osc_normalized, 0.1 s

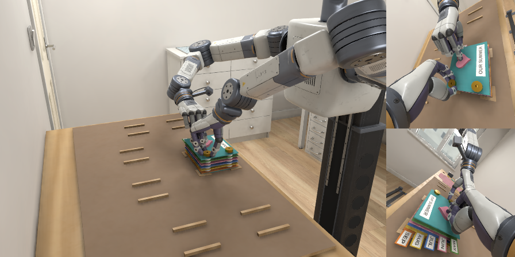R 461 -34 77, 0 51 -86, 0 86 51, 0, tips 21 44 81, 17 50 125, 6 43 75, -10 40 66, -22 39 60. L 477 52 73, 0 0 -100, -55 83 0, 17, tips 16 -32 123, 23 -63 124, 5 -64 124, -10 -43 56, -22 -42 51. Base. Camera 815 876 518, -31 -87 -39, -94 34 -2

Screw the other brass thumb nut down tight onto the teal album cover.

[0.000, 0.000, 0.000, 0.000, 0.000, 0.000, 1.00, 0.000, 0.000, 0.000, 0.000, 0.000, 0.000, 0.000, 0.000, 0.000, 0.000, 0.000, 0.000, 0.000, 0.000, 0.000, 0.002, -0.002, 0.003, -0.005, -0.002, -0.112, 0.96, 0.000, 0.000, 0.000, 0.000, 0.000, 0.000, 0.000, 0.000, 0.000, 0.000, 0.000, 0.000, 0.000, 0.000, 0.000, 0.000, 0.000, 0.000]
